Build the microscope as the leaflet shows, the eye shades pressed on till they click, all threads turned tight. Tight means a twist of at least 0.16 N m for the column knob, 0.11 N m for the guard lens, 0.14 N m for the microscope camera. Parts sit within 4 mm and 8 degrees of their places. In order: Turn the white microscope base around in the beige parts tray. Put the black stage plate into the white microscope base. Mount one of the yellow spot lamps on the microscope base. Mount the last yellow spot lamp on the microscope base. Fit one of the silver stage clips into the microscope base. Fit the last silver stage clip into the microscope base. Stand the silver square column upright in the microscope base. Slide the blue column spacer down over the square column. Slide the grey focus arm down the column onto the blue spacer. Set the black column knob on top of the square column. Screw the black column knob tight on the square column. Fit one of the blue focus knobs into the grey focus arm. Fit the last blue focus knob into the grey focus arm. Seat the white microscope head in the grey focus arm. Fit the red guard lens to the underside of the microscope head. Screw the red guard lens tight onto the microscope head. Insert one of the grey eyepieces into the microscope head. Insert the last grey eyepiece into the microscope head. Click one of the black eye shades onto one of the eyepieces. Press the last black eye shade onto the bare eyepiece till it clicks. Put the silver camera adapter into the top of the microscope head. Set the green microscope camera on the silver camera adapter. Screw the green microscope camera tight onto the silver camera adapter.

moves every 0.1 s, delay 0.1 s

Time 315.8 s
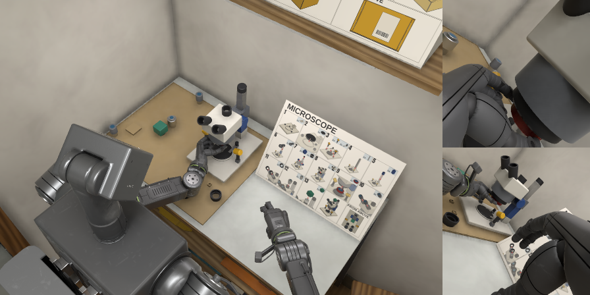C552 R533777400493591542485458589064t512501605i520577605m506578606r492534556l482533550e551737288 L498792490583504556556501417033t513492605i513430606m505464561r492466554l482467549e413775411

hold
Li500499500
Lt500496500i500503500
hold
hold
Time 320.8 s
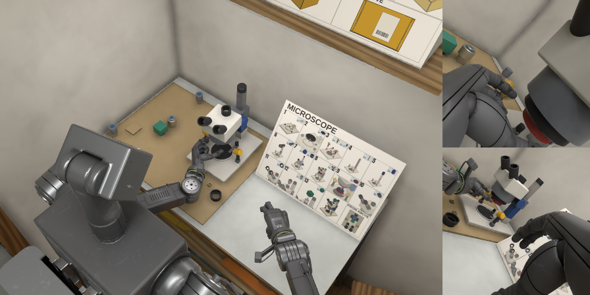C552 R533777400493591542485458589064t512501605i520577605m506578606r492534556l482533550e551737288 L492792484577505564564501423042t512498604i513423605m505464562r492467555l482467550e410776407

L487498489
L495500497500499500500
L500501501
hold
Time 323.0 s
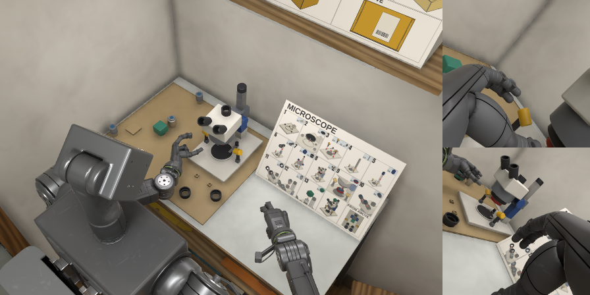C552 R533777400493591542485458589064t512501605i520577605m506578606r492534556l482533550e551737288 L474786485584510553553507415054t512494605i520427605m505427605r492467555l482467550e385772408

L432485524507524521500t500498500i500501500m500499500
L435491526508524524500t500493500i500501500m500501500r500500499l500500499
L442500527509522528500t500498500i500502500r499500500l501500500
L449507528509519530500t500497500i500503500m500503500l500500499
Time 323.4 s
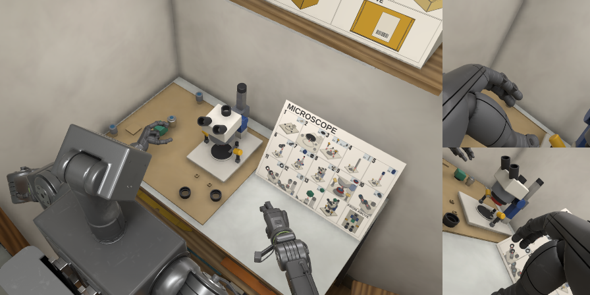C552 R533777400493591542485458589064t512501605i520577605m506578606r492534556l482533550e551738288 L450781492592527529524523406044t512488605i520432605m505431605r492467555l482467550e358750419

L458514527509516532500t500501500i500501500m500501500r500500501l500500501
L464518526510513534500
L469521524510511536500
L474522522510508537500
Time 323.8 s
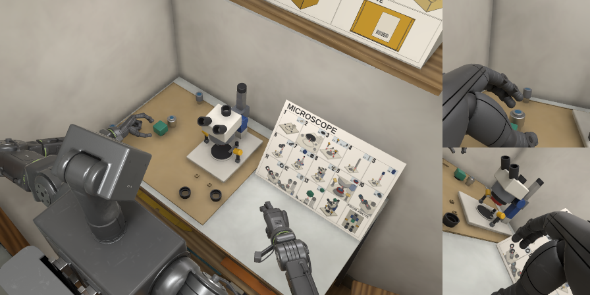C552 R533777400493591542485458589064t512501605i520577605m506578606r492534556l482533550e551738288 L434786501581557515492537407040t512487605i520434605m505434605r492467556l482467550e352732429

L480521520510506537500
L482521517509504537500e511553473
L480519515507501537500
L475517514505498538500
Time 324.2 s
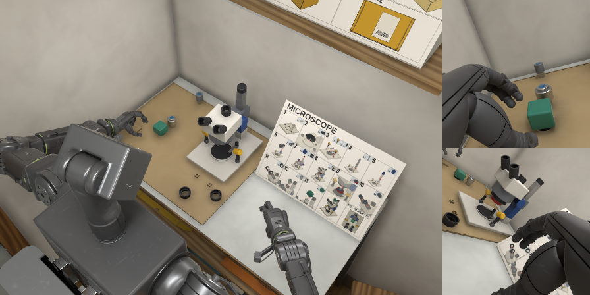C552 R533777400493591541485458589064t512501605i520577605m506578606r492534556l482533550e551738288 L426795509551584518467539414041t512487605i520434605m505434605r492467556l482467551e354736428

L473512514502495539500
L471507513500493539500
L467499512498490537500
L463491509495488534500
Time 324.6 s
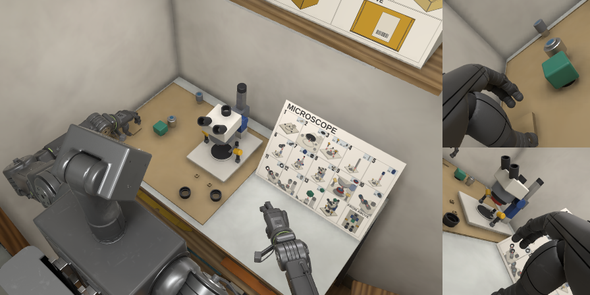C552 R533777400493591542485458589064t512501605i520577605m506578606r492534556l482533550e551738288 L416801514509597522455524414041t512487605i520434605m505434605r492467556l482467551e360749424

L464485506494488527500
L468483504494489519500
L478487502496492511500
L489492500
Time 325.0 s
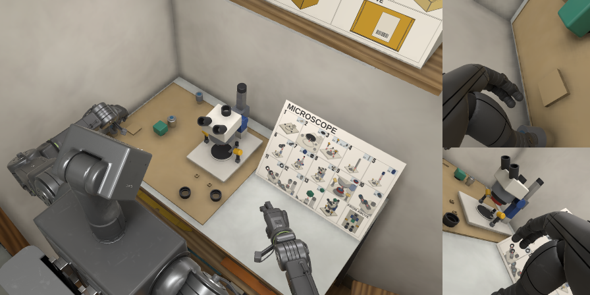C552 R533777400493591542485458589064t512501605i520577605m506578606r492534556l482533550e551738288 L403797517473595515462504408041t512487605i520434605m505434605r492467556l482467551e362746428

hold
hold
hold
hold
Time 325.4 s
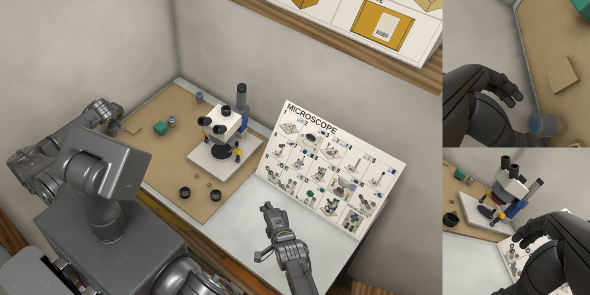C552 R533777400493591542485458589064t512501605i520577605m506578606r492534556l482533550e551737288 L400796517468594512465501406041t512487605i520434605m505434605r492467556l482467551e362745429

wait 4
L497511498
L495521498499500501500
L493526499
L493522500
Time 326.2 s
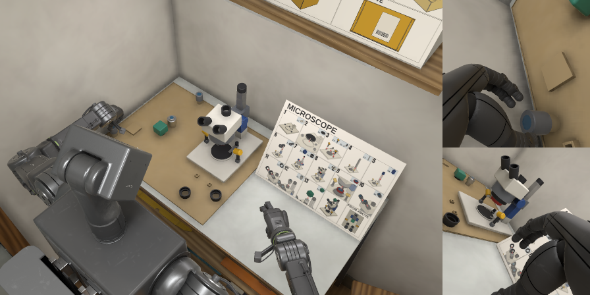C552 R533777400493591542485458589064t512501605i520577605m506578606r492534556l482533550e551738288 L399800517468594512465500406041t512487605i520434605m505434605r492467556l482467551e362746429

L495513500
hold
L499501499
Lt500497500i500503500m500503500
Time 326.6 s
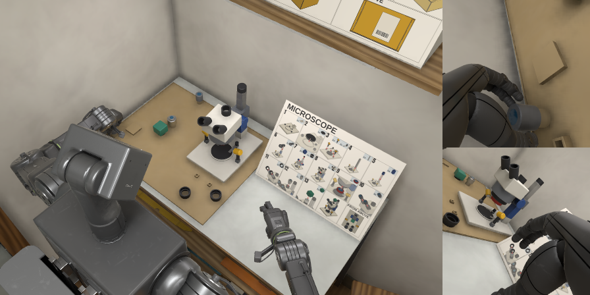C552 R533777400493591542485458589064t512501605i520577605m506578606r492534556l482533550e551737288 L397805517467594511465499406041t512487605i520434605m505434605r492467556l482467551e364748428

Lt500495500i500505500m500505500
Lm500505500
Lt500495500i500505500m500505500
Lt500496500i500505500m500505500
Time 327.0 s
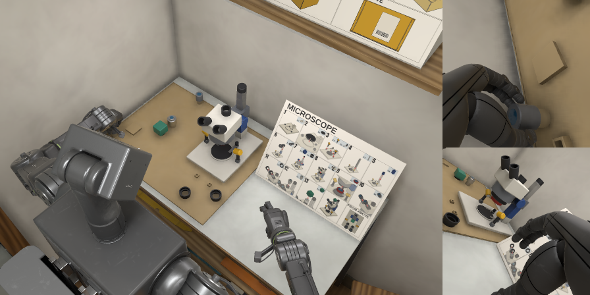C552 R533777400493591542485458589064t512501605i520577605m506578606r492534556l482533550e551737288 L397805517467594511465499406032t512483605i520438605m505438605r492467556l482467551e364748428

Lt500496500i500505500m500505500
Lt500495500i500505500m500505500
L500499499t500498500i500501500m500501500
Lt501492498i500502499m500502499r500499499l500500499
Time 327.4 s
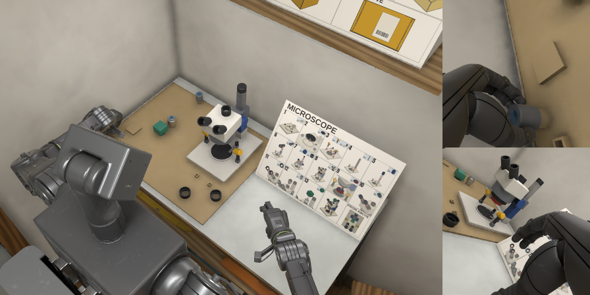C552 R533777400493591542485458589064t512501605i520577605m506578606r492534556l482533550e551737288 L397805517467594511465499406026t512481605i520442606m505443606r492467556l482467551e364748428

Lt501486496i499505498m500505497r500500497l500500498
Lt501484495i499507498m500507497l501500498
Ll501500498
L500498499i499508498m500508497r500500498l501500498
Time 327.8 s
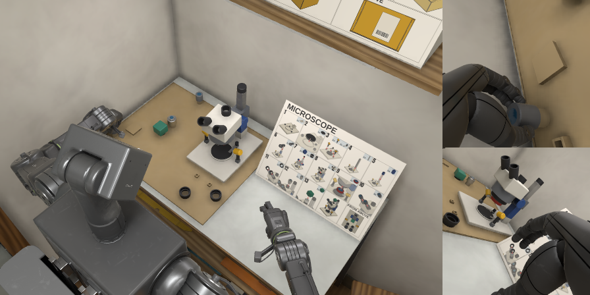C552 R533777400493591542485458589064t512501605i520577605m506578606r492534556l482533550e551738288 L397805517467594511465499406024t513479604i520442605m505442605r492467553l482467549e364748428

L500493499r500500498
L500487499r500500498l500500498
L500480499
L500477499m499508498r500500498l500500498
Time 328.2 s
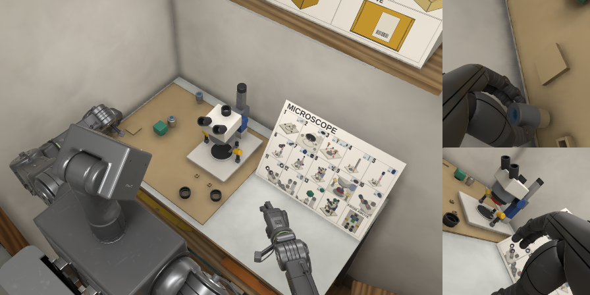C552 R533777400493591542485458589064t512501605i520577605m506578606r492534556l482533550e551737288 L397802517467594511465499406024t513479604i520442605m506442605r492467551l483467547e363747428

L500482499
L500490499
Lr500499498l500499498
hold
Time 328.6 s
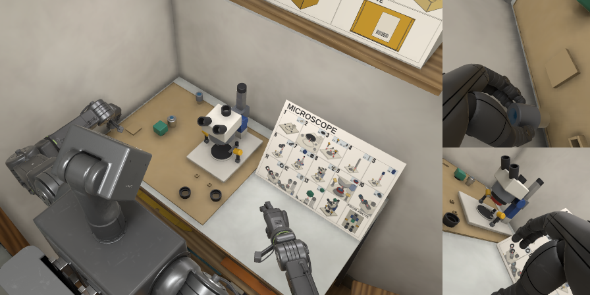C552 R533777400493591542485458589064t512501605i520577605m506578606r492534556l482533550e551737288 L397797517467594511465499406024t513479604i520442605m505443605r492467550l482467545e361745429

hold
L514491491503500499500
L529483482507500498500r499499499l500499499
L545474472512501497500
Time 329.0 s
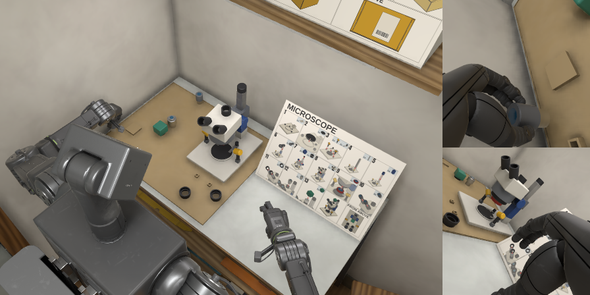C552 R533777400493591541485458589064t512501605i520577605m506578606r492534556l482533550e551737288 L400796516468594513465501406024t513479604i520442605m505443605r492466548l482466543e361745429

L552468467515503497500
L555464465517506497500
L555462464519508496500
L554462465519510496500
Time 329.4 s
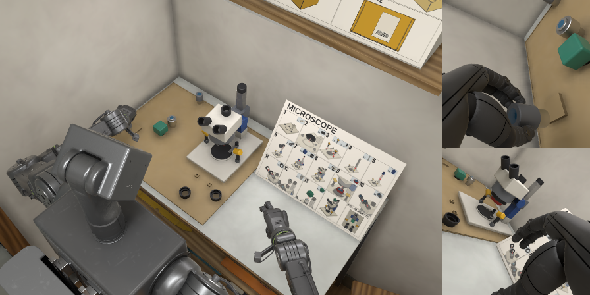C552 R533777400493591541485458589064t512501605i520577605m506578606r492534556l482533550e551738288 L417785506472591530462519409024t513479604i520442605m505443605r491465547l482465543e361750424

L554461465520512496500e508514491
L554460465520514496500e510512495
L554460466519515496500e512512497
L554461467518516496500e515513499
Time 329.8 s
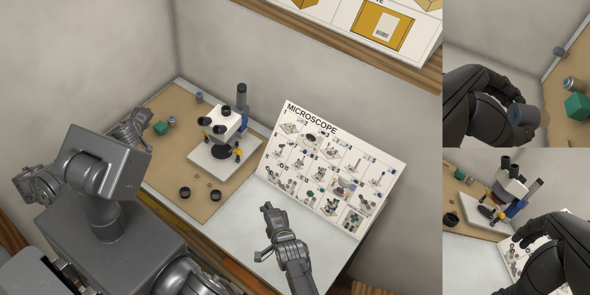C552 R533777400493591541485458589064t512501605i520577605m506578606r492534556l482533550e551738288 L436771495482582554451541423024t513479604i520442605m505443605r491465547l482465543e364755421

L554462467517516495500e519513501
L556464468517517495500e521512504
L557466469515518495500e524512506
L557470472514519495500
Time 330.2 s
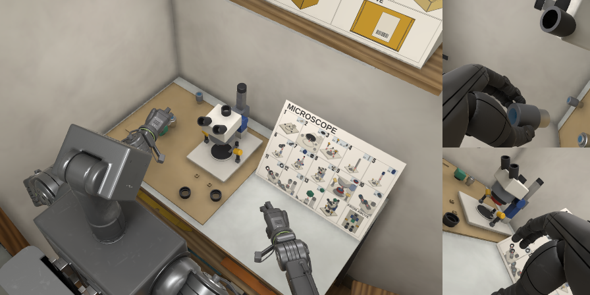C552 R533777400493591542485458589064t512501605i520577605m506578606r492534556l482533550e551737288 L455758484498570572441557443024t513479604i520442605m505443605r491465547l482465543e370759421

L555475475512519495500
L548481479510517495500
L538487484507514496500t499486497r500499500
L523493491504509498500
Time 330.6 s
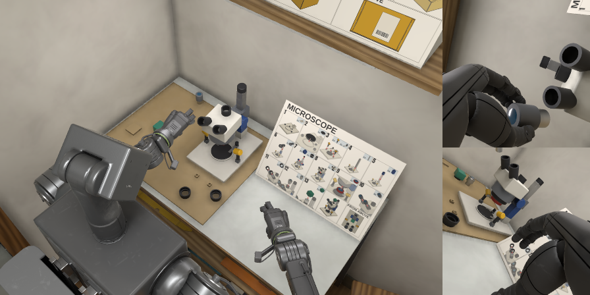C552 R533777400493591542485458589064t512501605i520577605m506578606r492534556l482533550e551737288 L474750476517559579435567464024t513479604i520442605m505443605r491465547l482465543e379763423

L511498496
hold
hold
hold
Lt501485496
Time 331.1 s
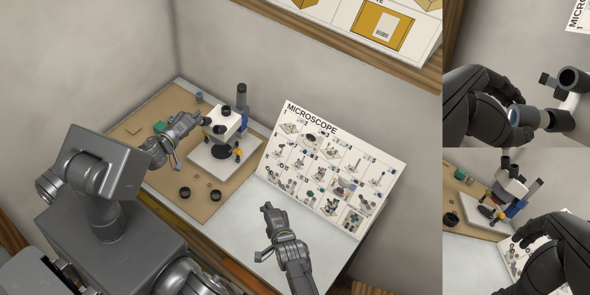C552 R533777400493591542485458589064t512501605i520577605m506578606r492534556l482533550e551737288 L479749474522557579434569469024t511479604i520443605m505443605r491464547l482465543e382764423

hold
hold
L498500500
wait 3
Lt502485496
L500500501
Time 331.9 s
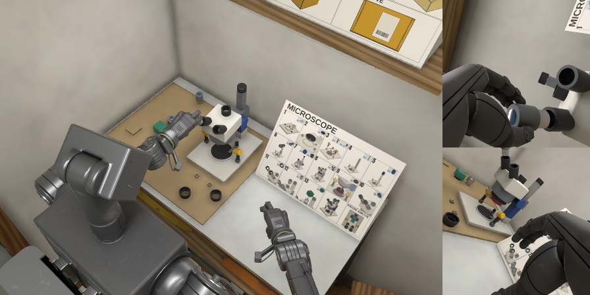C552 R533777400493591542485458589064t512501605i520577605m506578606r492534556l482533550e551737288 L479749475522557579434569469024t512479604i520443605m505443605r491464547l482465543e382764423

L501502502
L502503503
L502504503
L502504504
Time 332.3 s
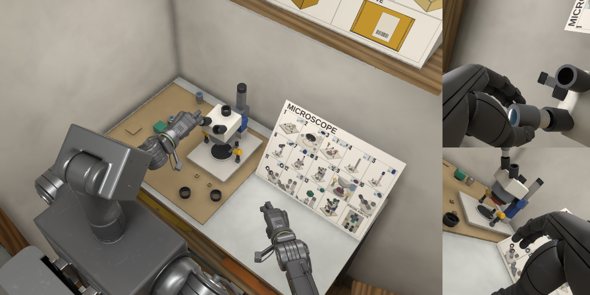C552 R533777400493591542485458589064t512501605i520577605m506578606r492534556l482533550e551737288 L479749475523557579434569469024t512479604i520443605m505443605r491464547l482465543e382764423

L502504504
L503504504
L503504503
L502504503
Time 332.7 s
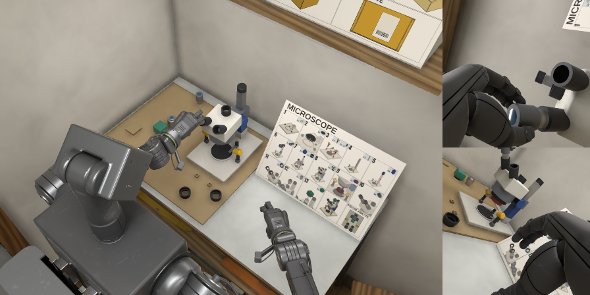C552 R533777400493591542485458589064t512501605i520577605m506578606r492534556l482533550e551737288 L480751477522557579434569469024t512479604i520443605m505443605r491464547l482465543e383765423

L502504503
L502504504
L502504504
L502504503
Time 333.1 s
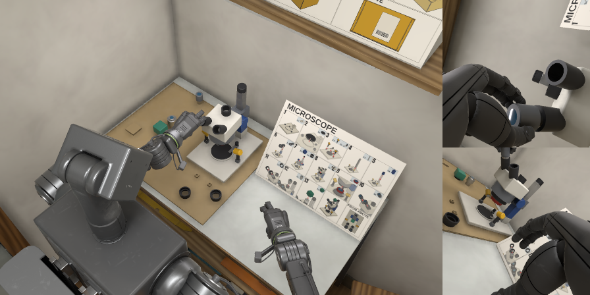C552 R533777400493591542485458589064t512501605i520577605m506578606r492534556l482533550e551737288 L481753478522557579434569469024t512479604i520443605m505443605r491464547l482465543e384765423

hold
hold
hold
Lt501486497i499506499m500506498
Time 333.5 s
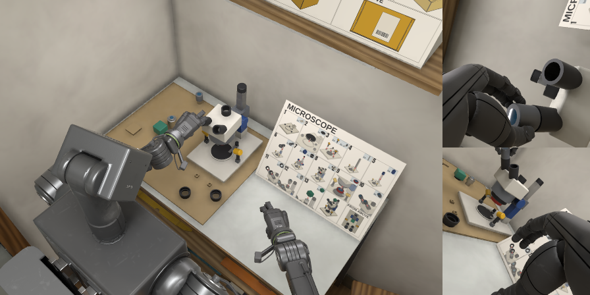C552 R533777400493591542485458589064t512501605i520577605m506578606r492534556l482533550e551737288 L482754479523557579434569469023t512479604i520443605m505443605r491464547l482465543e385765423

Lt501494499i500503500m500503499
Lt500501500i500499500m500499500
Lt500501500
Lt500502500i500498500m500498500
Lt500502500i500498500m500498500
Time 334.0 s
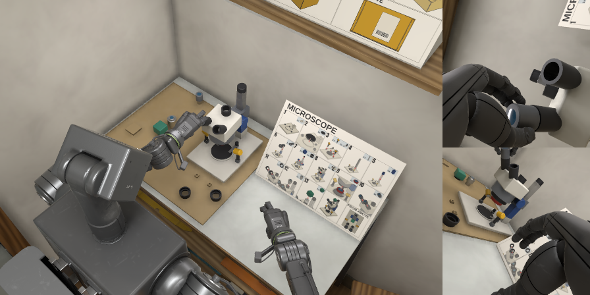C552 R533777400493591542485458589064t512501605i520577605m506578606r492534556l482533550e551737288 L482754479522557579434569469027t512481605i520442605m504442605r491464547l482465543e385765423

Lt500503500i500496500m500496500
Lt500505500i500495500m500495500r500500501l500500502
Lt500504500r500502505l500501502
Lm501497500r500501504l501502505
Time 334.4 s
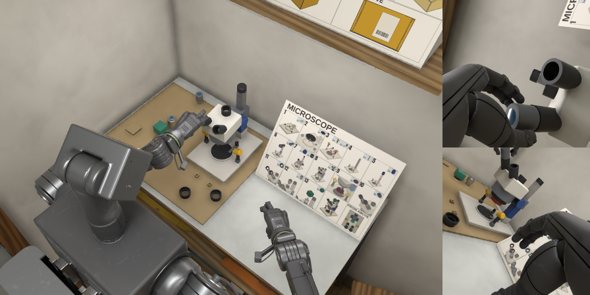C552 R533777400493591542485458589064t512501605i520577605m506578606r492534556l482533550e551737288 L482754479522557579434569469035t512485605i520437605m504437605r492464548l482465543e385765423

Ll500501503
L497495493t501500500r500500502
L494489485l500500501
L484483482498501496500r500500502l500500501
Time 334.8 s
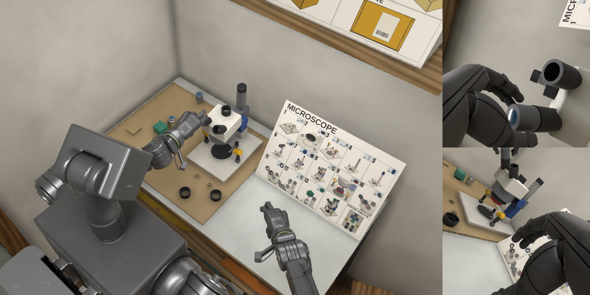C552 R533777400493591542485458589064t512501605i520577605m506578606r492534556l482533550e551737288 L482753478523557579434569469038t512486605i520436605m505435605r492466552l482467547e385765423

L473480485495502490500l500500501
L465488499491500482500r500500502l500500501
L463501515489498476500l501500501
L464516527489495474500l501500501
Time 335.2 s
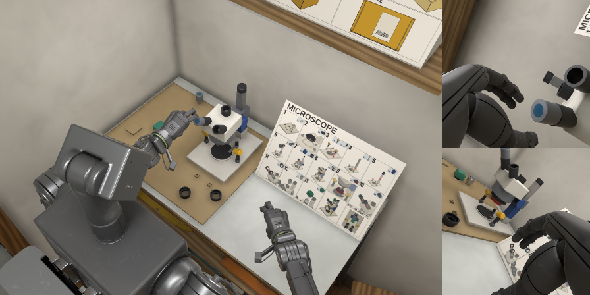C552 R533777400493591542485458589064t512501605i520577605m506578606r492534556l482533550e551737288 L473748475531559575443575465038t513486605i520436605m505435605r492466554l481467548e377764420

L467527533490494477500r500500501
L471529530492493483500l500500501e501514468
L477526523495494488500e505511476
L485518514e505508484
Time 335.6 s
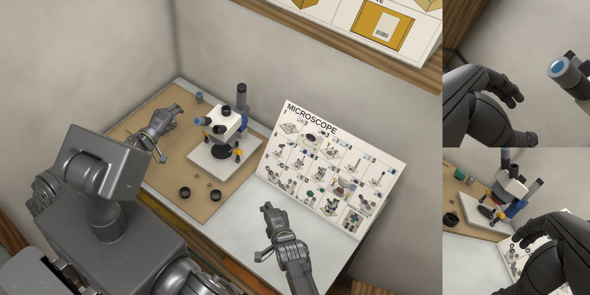C552 R533777400493591542485458589064t512501605i520577605m506578606r492534556l482533550e551737288 L463756485542558570466581453038t513486605i520436605m505435605r492466555l482467549e373767408

L492509506499498497500
hold
hold
hold
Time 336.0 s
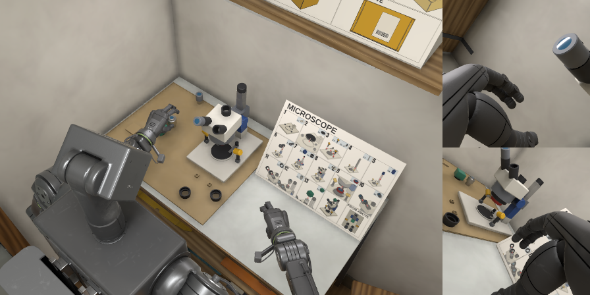C552 R533777400493591542485458589064t512501605i520577605m506578606r492534556l482533550e551737288 L460760488542557570471582450038t513486605i520436605m505435605r492466555l482467550e374769404

hold
hold
L500499500
L500498500
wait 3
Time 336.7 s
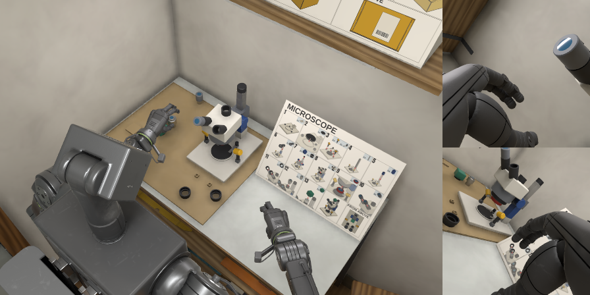C552 R533777400493591542485458589064t512501605i520577605m506578606r492534556l482533550e551737288 L460759488542558570471582450038t513486605i520436605m505435605r492466555l482467550e374769404

B501502500
B505510500
B512523500
B520536500
B526546500
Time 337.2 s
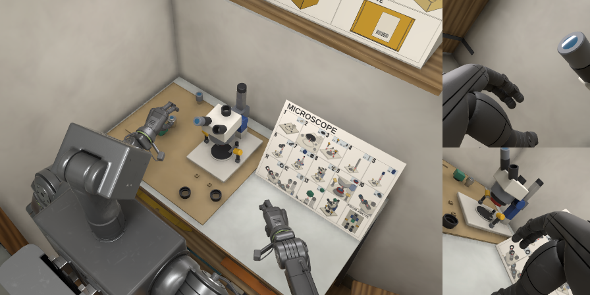C552 R532777403493590542485457589064t512501605i520577605m506578606r492534556l482533550e549738293 L459759491542557571471582451038t513486605i520436605m505435605r492466555l482467550e372769409

B528550500
B527549500
B523542500
B517531500
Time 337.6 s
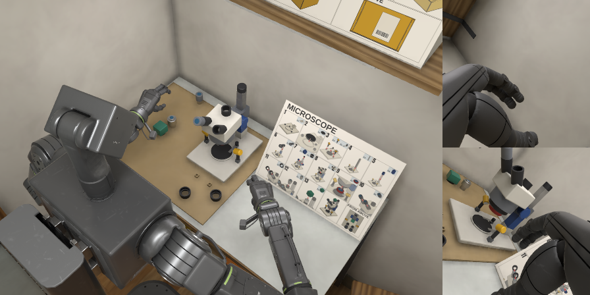C552 R523777426493591541485458590064t512501605i520577605m506578606r492534556l482533550e541738314 L451760514542558570471582450038t513486605i520436605m505435605r492466555l482467550e364769430

B509517500
hold
hold
hold
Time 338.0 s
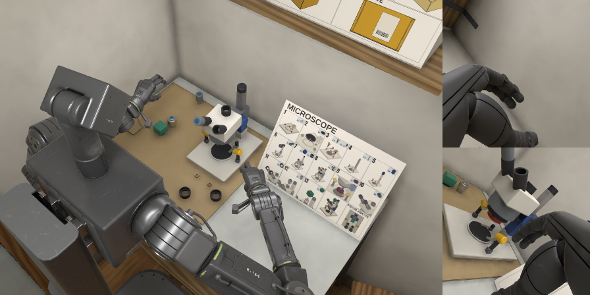C552 R519777435493591541485458590064t512501605i520577605m506578606r492534556l482533550e538737323 L447760523542558570471582450038t513486605i520436605m505435605r492466555l482467550e361769439

hold
hold
hold
hold
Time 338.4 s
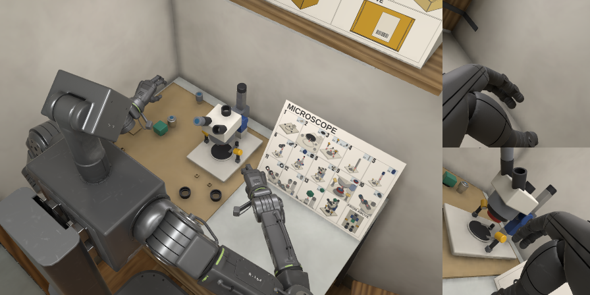C552 R520777434493591542485458589064t512501605i520577605m506578606r492534556l482533550e538737323 L448759522542558570471582450038t513486605i520436605m505435605r492466555l482467550e361769439

hold
hold
hold
hold
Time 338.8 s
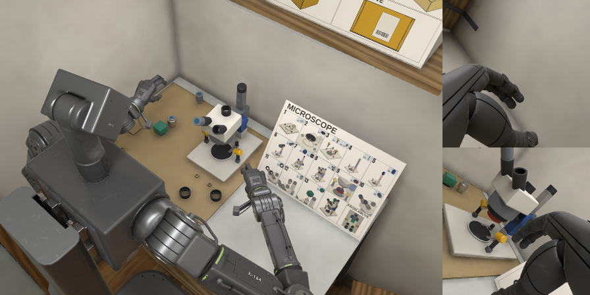C552 R520777434493591542485458589064t512501605i520577605m506578606r492534556l482533550e538737323 L447759522542557570471582451038t513486605i520436605m505435605r492466555l482467550e361769439

L510506512493498505500t500501500i500498500m500499500
L521514525485495510500
L530523540476491512500
L532531548470488511500
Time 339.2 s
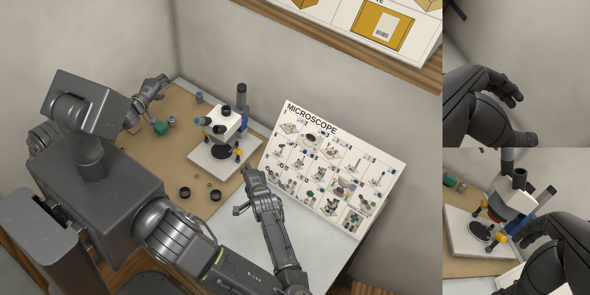C552 R520777434493591542485458589064t512501605i520577605m506578606r492534556l482533550e538737323 L452763527536567565468575442040t513487605i520434605m505434605r492466555l482467550e363767446

L530535551466486507500
L529537551465484502500
L527539549466484498500
L526540546467484494500
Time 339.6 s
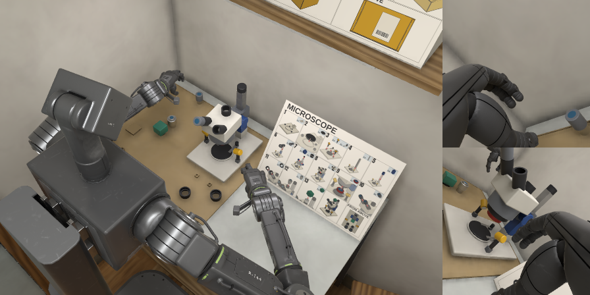C552 R520777434493591542485458589064t512501605i520577605m506578606r492534556l482533550e538738323 L462776544521590539475544413040t513487605i520434605m505434605r492466555l482467550e382764463

L524540540470486491500
L523538534473487489500
L519532525478490488500
L516525517483492488500
